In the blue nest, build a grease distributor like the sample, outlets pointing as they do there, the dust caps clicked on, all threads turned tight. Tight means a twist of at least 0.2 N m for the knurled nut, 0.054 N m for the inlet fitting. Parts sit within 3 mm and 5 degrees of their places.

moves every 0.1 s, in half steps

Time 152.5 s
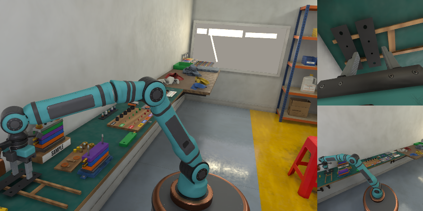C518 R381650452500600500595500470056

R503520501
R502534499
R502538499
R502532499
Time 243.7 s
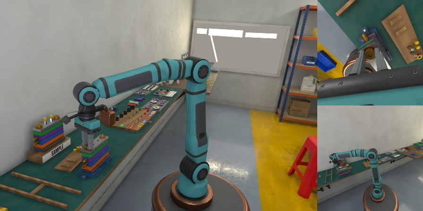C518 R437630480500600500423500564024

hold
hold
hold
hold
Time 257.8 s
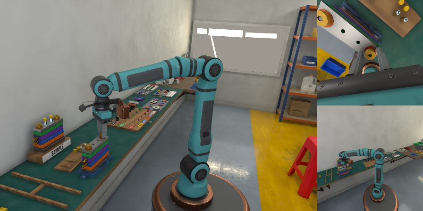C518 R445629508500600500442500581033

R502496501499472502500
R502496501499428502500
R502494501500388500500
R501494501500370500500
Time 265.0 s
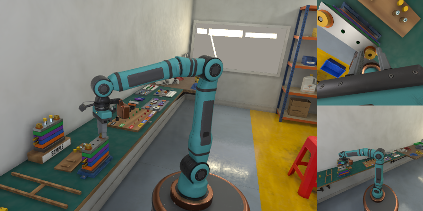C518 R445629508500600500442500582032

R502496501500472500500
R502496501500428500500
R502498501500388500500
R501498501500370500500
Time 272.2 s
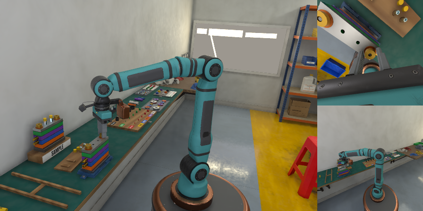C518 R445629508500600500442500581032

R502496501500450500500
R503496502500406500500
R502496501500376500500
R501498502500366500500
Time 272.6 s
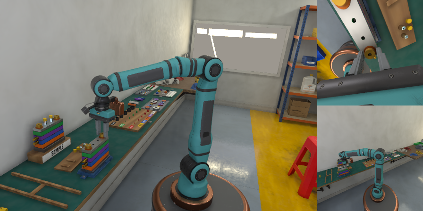C518 R445629508500600500408500540032

R501498502500366500500
R503498501500366500500
R502498500500366500500
R502498500500366500500
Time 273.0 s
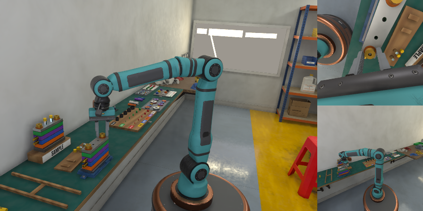C518 R445629508500600500408500460032

R502498501499366502500
R502498501499366502500
R502498501499366502500
R501498502500364500500
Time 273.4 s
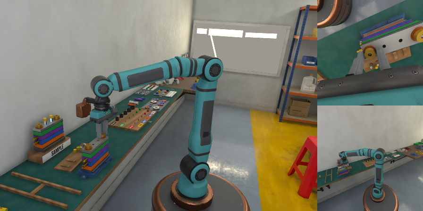C518 R445629508500600500457500410032

R503498501500364500500
R502496501500366500500
R502496502500366500500
R502498502500366500500
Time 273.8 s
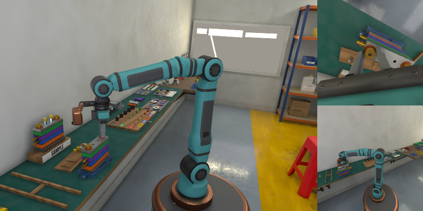C518 R445629508500600500536500407032

R502498501498366499500
R502498501498366499500
R501498501499366499500
R501498502500366500500
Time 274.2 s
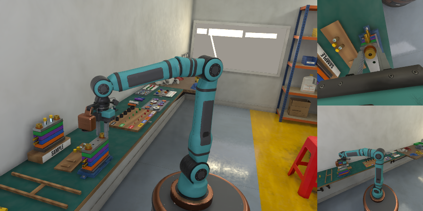C518 R445629508500600500596500472032

R501498502500366500500
R502496502500366500500
R502498502500366500500
R502498500500366500500
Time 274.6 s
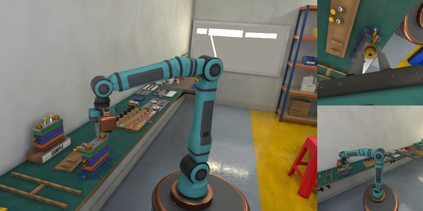C518 R445629508500600500586500551032

R502498501500366500500
R502498501500364500500
R501498501500364500500
R501498502500366500500
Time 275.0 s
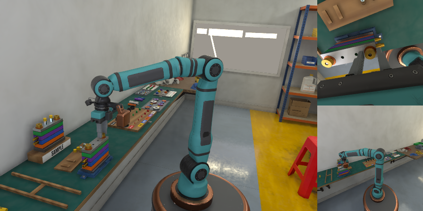C518 R445629508499600500521500598032

R503498501500388500500
R502496500500424500500
R502496500500460500468
hold
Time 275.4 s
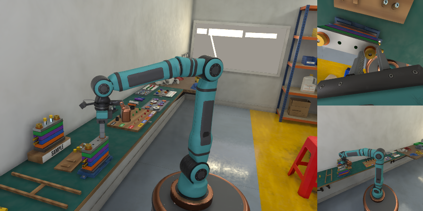C518 R445629508500600499477500597024

hold
hold
R501498502500526500500
R501498502500568500500
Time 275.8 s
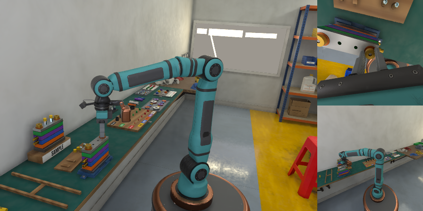C518 R445629508500600499483501599023

R502498502500606498500
R502498500500626498500
R502498502500630500500
R502498501500632500500
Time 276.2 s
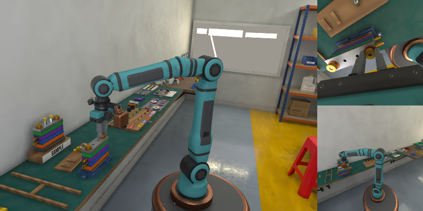C518 R445629508500600500546500589023

R503498501500632500500
R503498500500632500500
R502498501500632500500
R502498501500632500500
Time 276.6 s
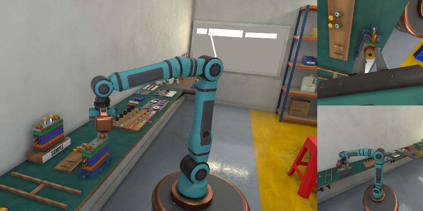C518 R445629508500600500598500519023

R502498501500632500500
R500498500500632500500
R500498500500632500500
R500498500500632500500
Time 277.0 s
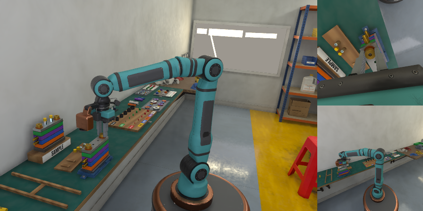C518 R445629508500600500582500443023

R500498500500632500500
R500498500500632500500
R500498500500632500500
R500498500499632502500
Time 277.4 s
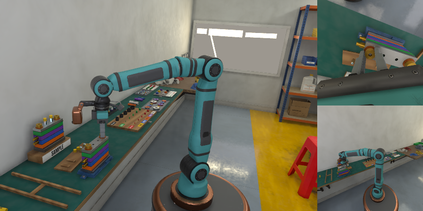C518 R445629508500600500516500401023

R500498500499632502500
R500498502500634502500
R500498502500634500500
R501498502500632500500
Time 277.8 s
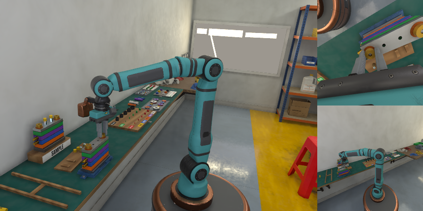C518 R445629508500600500440500420023

R501498502501632502500
R500498503500632500500
R500498503500632500500
R501498503500632500500
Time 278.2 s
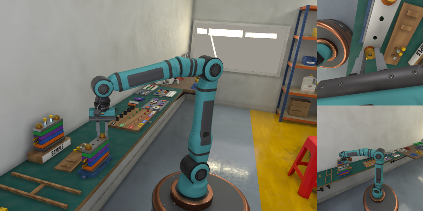C518 R445629508500600499401500488023

R502498502500632500500
R500498502500632500500
R500498502500632500500
R501498502500622500500
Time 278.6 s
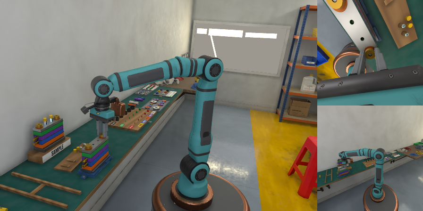C518 R445629508500600500416500555023

R501498502500584500500
hold
hold
hold
